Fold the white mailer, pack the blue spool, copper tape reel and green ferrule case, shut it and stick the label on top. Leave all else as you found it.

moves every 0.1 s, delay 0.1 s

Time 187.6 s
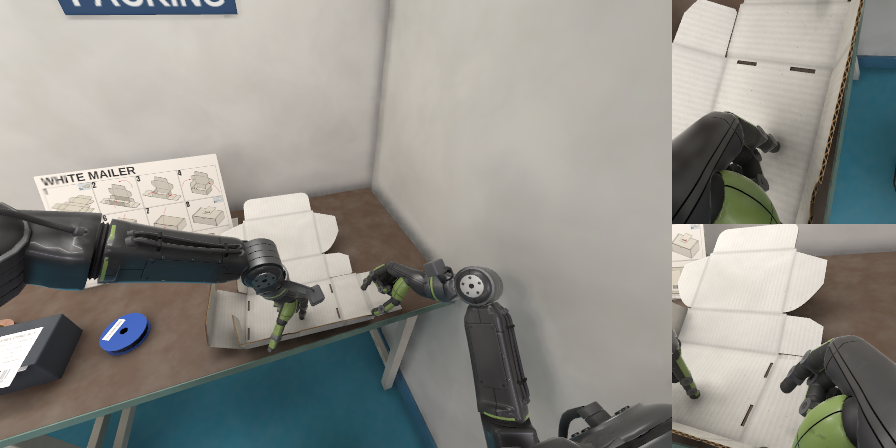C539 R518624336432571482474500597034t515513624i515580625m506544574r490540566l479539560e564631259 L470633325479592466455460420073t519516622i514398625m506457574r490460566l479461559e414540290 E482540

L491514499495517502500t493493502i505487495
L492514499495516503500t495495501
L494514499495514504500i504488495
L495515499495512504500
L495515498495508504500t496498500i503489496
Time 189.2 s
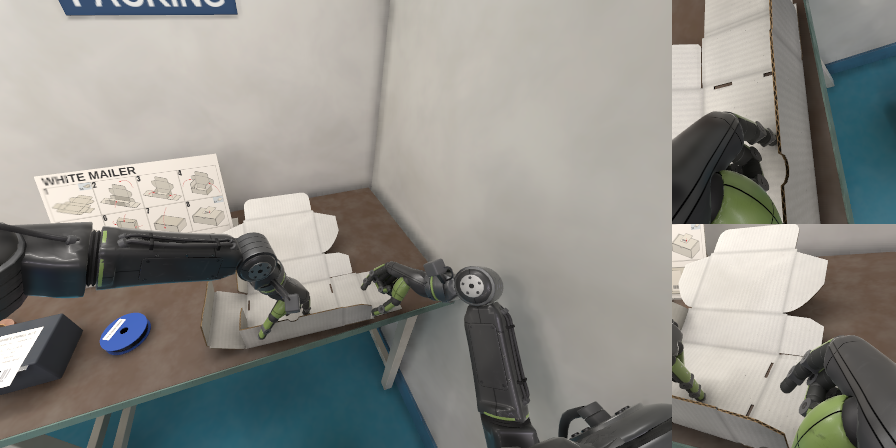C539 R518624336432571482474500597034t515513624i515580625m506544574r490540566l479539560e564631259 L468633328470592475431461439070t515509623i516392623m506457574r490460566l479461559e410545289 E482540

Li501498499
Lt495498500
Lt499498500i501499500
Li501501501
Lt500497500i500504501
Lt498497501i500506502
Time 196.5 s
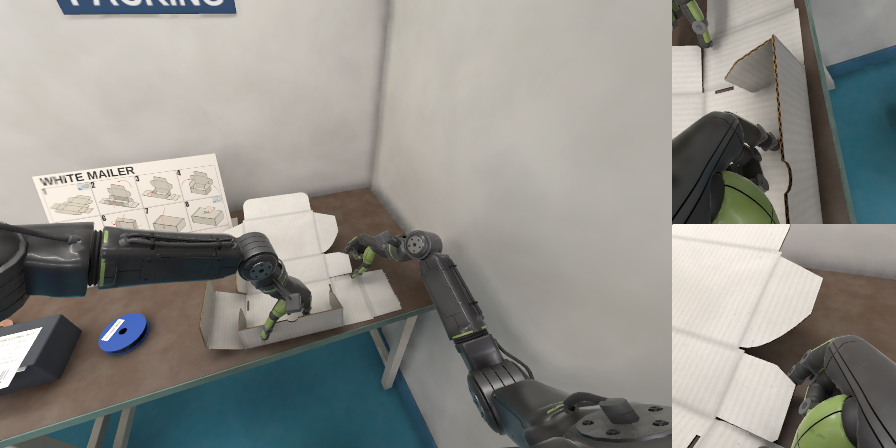C539 R508636371441580487463488592034t515514625i515581625m506543574r490540566l479539560e567622286 L469633328470592475431462439067t520509623i515398625m506457574r490460566l479461559e410545289 E482540

R495484482507488511500i500499500 Lt492498499
R489488479503493510500
R481490481498499506500i500498500 Lt492498500i502510502
R475492486494505502500
R471496492492508499500i501498500 Li502509502
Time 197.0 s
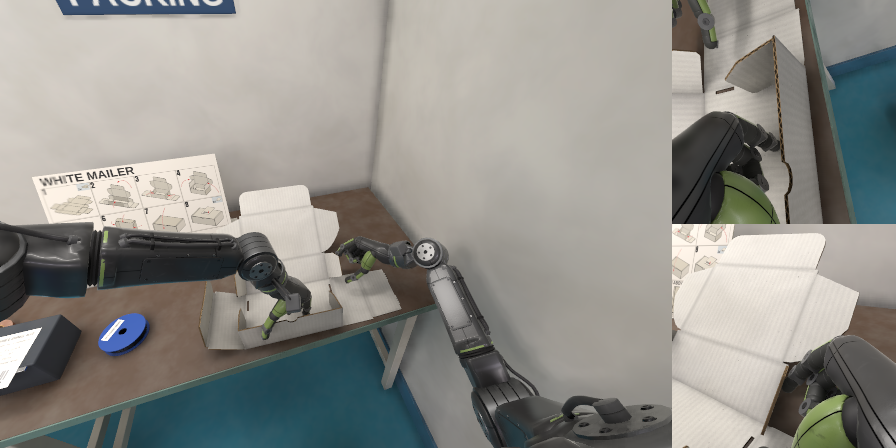C539 R502629362432571484457479588034t515514625i514581625m506543574r490540566l479539560e566625281 L468633328471592476431462439066t520508623i515398625m506457574r490460566l479461559e410545289 E482540

R468500497492508497500
R468505501492509492500 L489516495
R470509503493510487500 Li501511503
R473513505495509485500 Li502512503
R478516506497508486500e488496513
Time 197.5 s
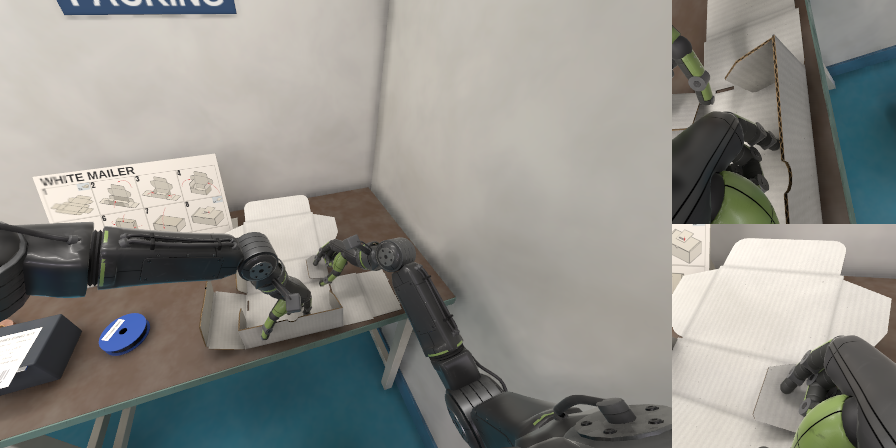C539 R487631361439578486472496596033t515514625i515579625m506543574r490540566l479539560e557626283 L469633328471592475431462439066t520508623i515397625m506457574r490460566l479461559e410545289 E482540

R487513505499505491500e497496509
R496505503i500501500
R508491498499500504500
R519479494497500510500t500497500i500505500 Lt491498500
R524475495492501511500t500485500i500518500
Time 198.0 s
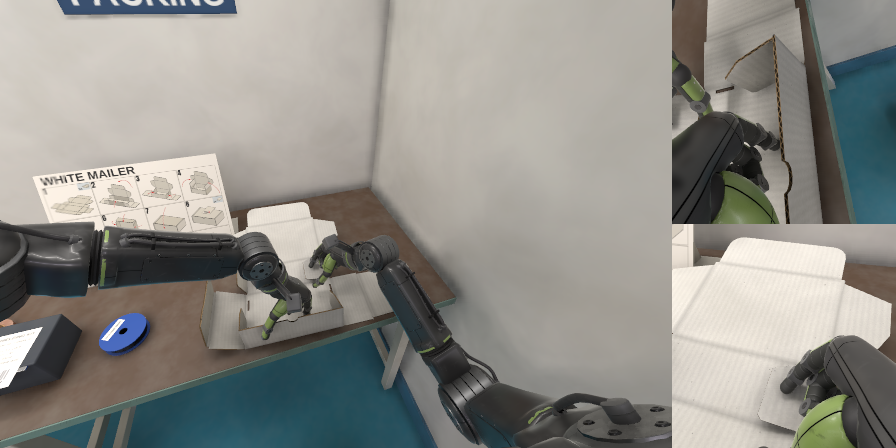C539 R486632361443581487478500597033t515513625i515579625m506543574r490540566l479539560e555625286 L469633328471592475431462439066t520508623i515397625m506457574r490460566l479461559e410545289 E482540

R522477499485502510500t500475498i500525498
R518481504480503507500t500478498i500519499 Lt491498500
R514486506478503504500i500510498
R513488507478503502500
R513489506478503502500 Lt491498499
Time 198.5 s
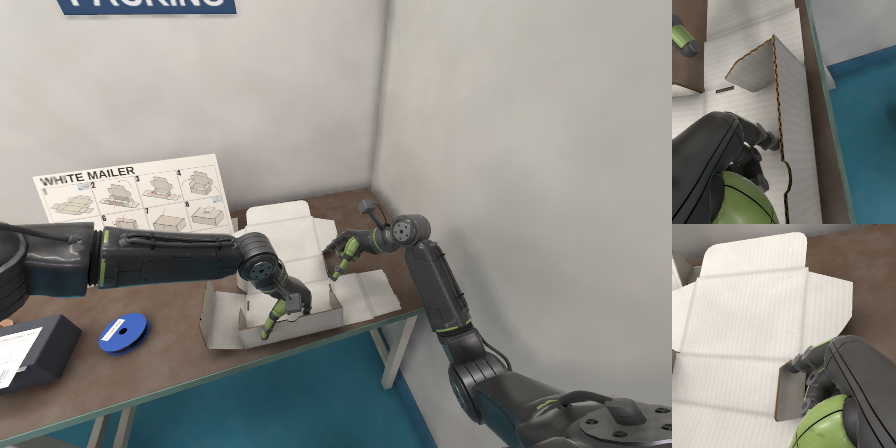C539 R497621361430563466482531593072t515488623i515605624m506543574r490540566l479539560e559620293 L469633328471592475431462439067t519509623i515397625m506457574r490460566l479461559e410545289 E482540

R512489506478504502500
R512490506478504502500
R512490506478503502500 Lt493498500
R512490505478503502500e509483518 Li501511502
R512489505479503502500e518480517 Lt494499500
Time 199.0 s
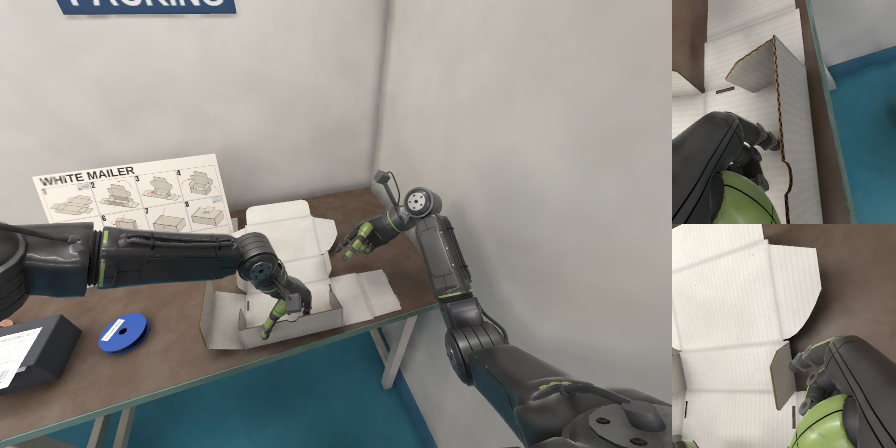C539 R504615363425543450485563576072t515487623i515605623m506543574r490540566l479539560e559614301 L469633328471592476431462439066t519508623i516398625m506457574r490460566l479461559e410545289 E482540

R513489505479503502500e520480515
R509492504486502502500e513486510 Lt493498500
R502497502495501501500e505495503
hold
Li501511503
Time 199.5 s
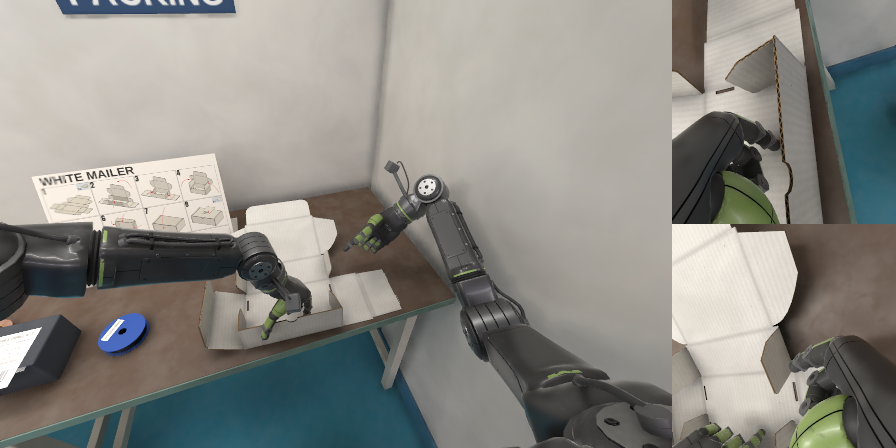C539 R508610364422528445486579559072t515487623i515605623m506543574r490540566l479539560e565606307 L469633328471592475431462439066t520508623i515398624m506457574r490460566l479461559e410545288 E482540

hold
Lt492498500
hold
R498501502
hold
Lt491499500
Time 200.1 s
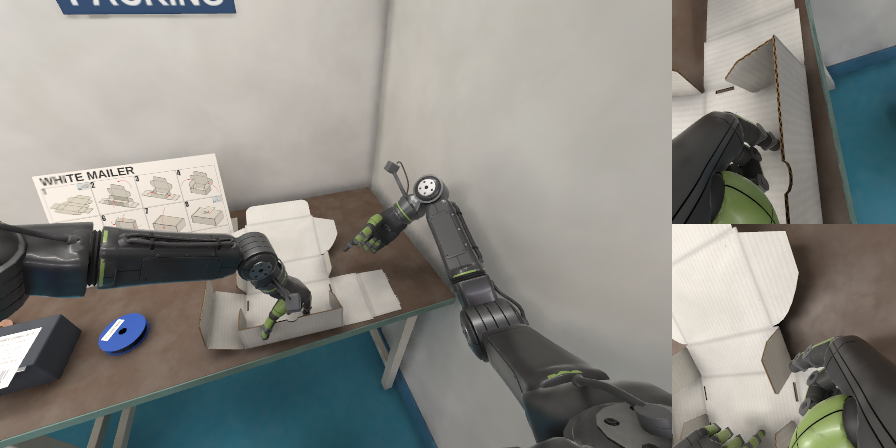C539 R508611364422528444486579560072t515487623i515605623m506543574r490540566l479539560e565606307 L469633328471592475431462439066t520508623i515397625m506457574r490460566l479461559e410545289 E482540

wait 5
Lt491498500
Rt500498499i500503499m500501502
Rt500491496i502511495m499508519r500500508l501499503
Rt500483491i504515492m498538539r498517537l500503524
Rt500481487i505520486m497569535r494556547l495531544
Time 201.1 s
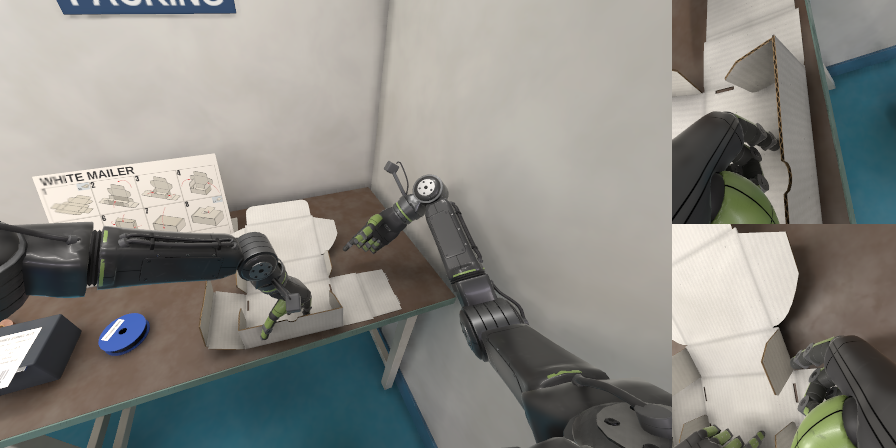C539 R508611364422528445486579560082t515482621i516612621m506547586r490540571l479538562e565606307 L469633328471592475431462439067t519509623i515397625m506457574r490460566l479461559e410545289 E482540

Rt498485488i504513490m496576514r495587527l490572531
Rt498492492i502509492m501551496r500572503l490579502
R498500501t500496495i501504496m501523492r503534493l493555481
Rm502508496r502513493l500523482 Lt492498499
Rl501508492
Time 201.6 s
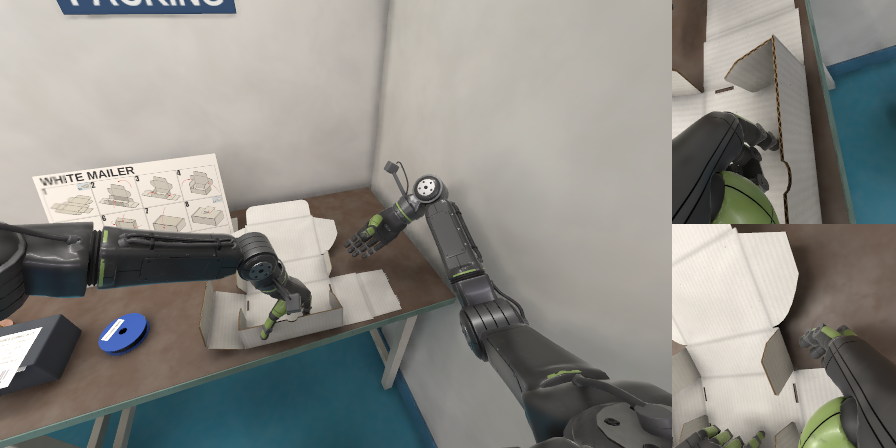C539 R508611365422528445486579560096t514464607i521629608m503628609r488625608l468620589e565606307 L469633328471592475431462439067t519509623i515397625m506457574r490460566l479461559e410545289 E482540

Li502512503
Lt493498500
hold
Lt494498500
hold
Lt493498500
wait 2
Li501511502
hold
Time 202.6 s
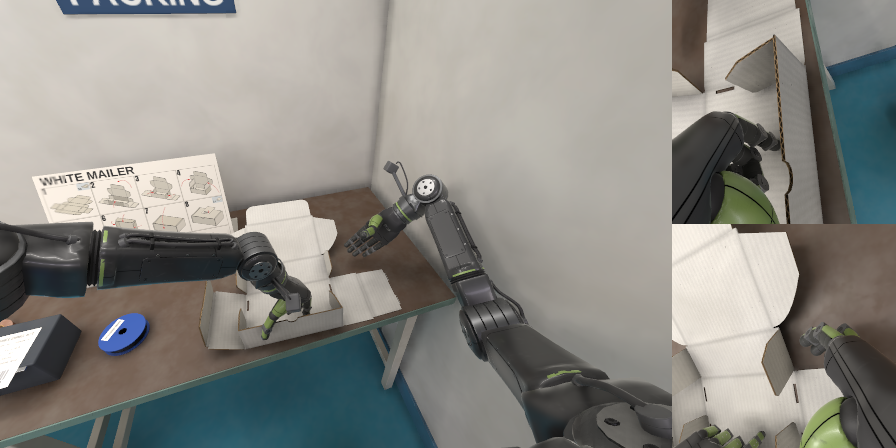C539 R508611364422528445486579560096t515464606i521630607m504630608r487631604l470624585e565606307 L469633328471592475431462439066t520508623i516398625m506457574r490460566l479461559e410545288 E482540

hold
Lt492498500
hold
hold
Lt491498500
hold
hold
Lt491498500
hold
hold
Lt491498500
hold
hold
hold
hold
Lt491498500
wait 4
Lt491498499
hold
hold
Lt492497500
Lt493498501
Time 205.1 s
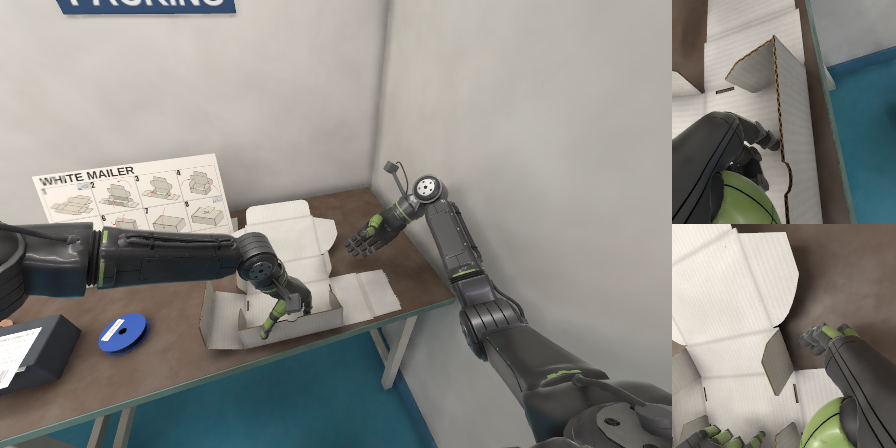C539 R508611364422528445486579560096t515464606i521630607m504630608r487631604l470624585e565606307 L469633328471592476431462439067t518509622i515398624m506457574r490460566l479461559e410545288 E482540

Lt493498501
hold
Lt493496500
Lt493497500
hold
Lt493497500
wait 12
Lt492498500
hold
hold
hold
hold
hold
hold
hold
R492511506496500499500
R485521512493500498500 Lt491498500
R481525514492500498500
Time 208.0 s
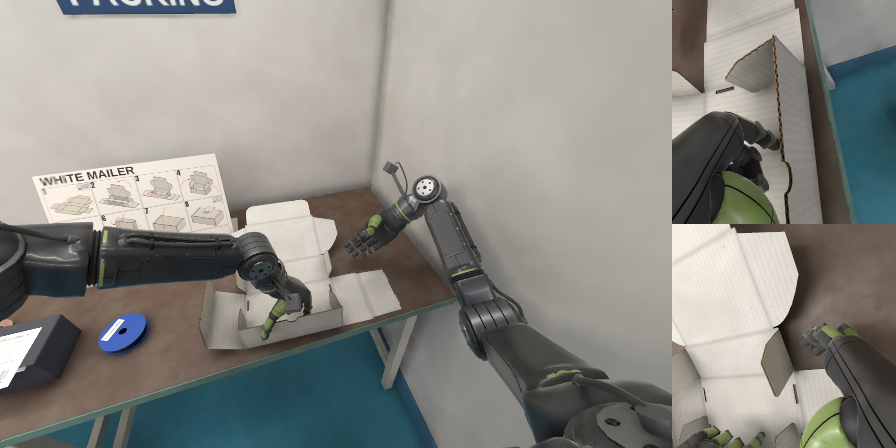C539 R506614366422526444486581557096t515464606i521630607m504630608r487631604l470624585e562605310 L468633328471592476431462439067t519509623i515397624m506457574r490460566l479461559e410545289 E482540

R480523513493500498500
R478518507495501498500
R476511502497501498500
R474506497
R474504494500500500500r499503499 Li502512503
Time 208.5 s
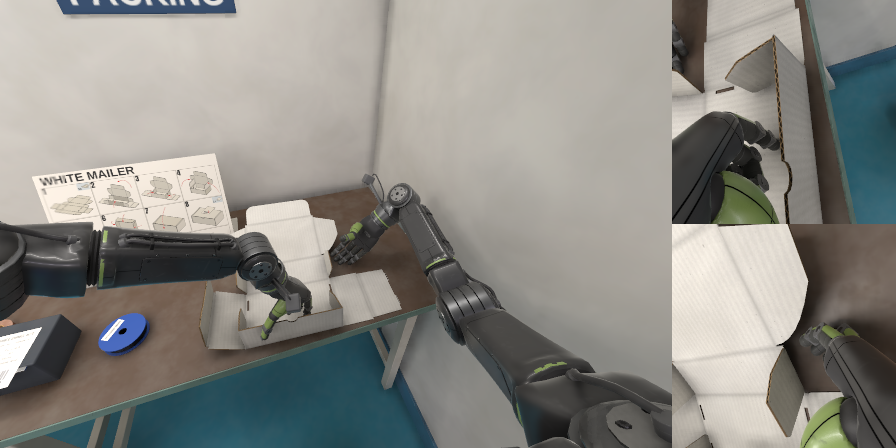C539 R497622370422523442489587549096t515464606i521630607m504630608r488628605l470624585e555602313 L469633328471592475431462439067t519509623i515397624m506457574r490460566l479461559e410545289 E482540

R477504490503500502500r499504498
R482505486507500503500r498505498l499502498
R489504482511499505500l499502497
R495504479515498507500i505498502r497505497
R499504478516498507500i505498502
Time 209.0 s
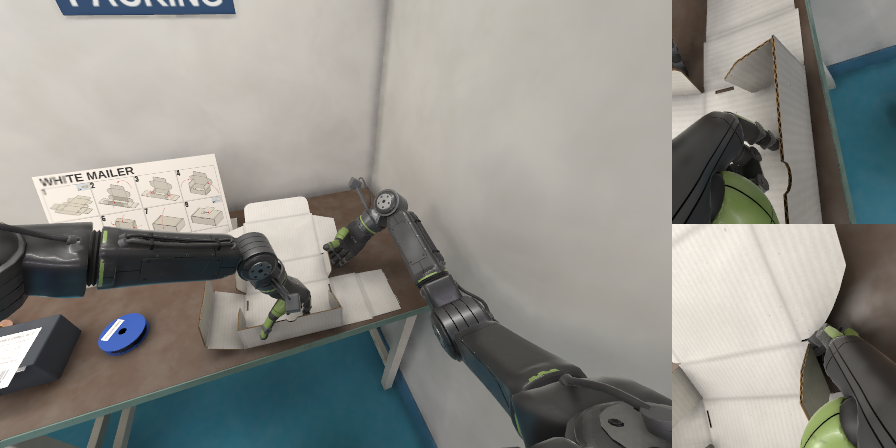C539 R489623366421530446490580559096t515464606i517631605m504630608r489630605l469625583e554609308 L468633328470592476431462439067t519509623i515397624m506457574r490460566l479461559e409545289 E482540

R501503478516498507500i506497503r496503498l500501499
R502501479516498507500i505496503r496501500l500500501
R502500481517499506500
R502500480517499505500i501496503r501498501
R502501479517499505500i501496503r502497501
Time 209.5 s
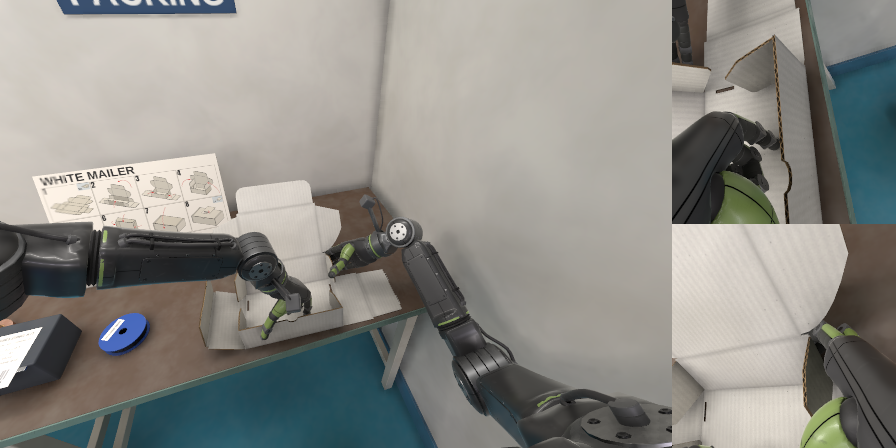C539 R490625356419539456483556581096t515464606i523631606m504630608r485634603l469626582e562620291 L469633328471592475431462439067t519509623i515397624m506457574r490460566l479461559e410545288 E482540

R503504480517499505500i500496503
R503507481517499505500r501499501
R502510485517499504500i499496503
R501512488516499504500i498496503
R500513492516499504500
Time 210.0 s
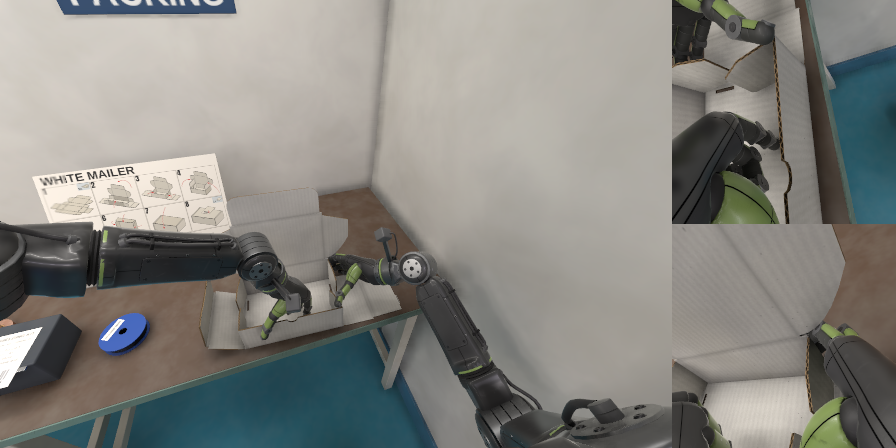C539 R492629347416545471479522595096t515464606i524631606m504630608r487631604l469626583e567628271 L469633328471592475431462439067t519509623i515397624m506457574r490460566l479461559e410545289 E482540

R499513494516499504500i497495503
R498512495510499502500
R497511494t491500500
Rt487501501
Rt485501501i499498502
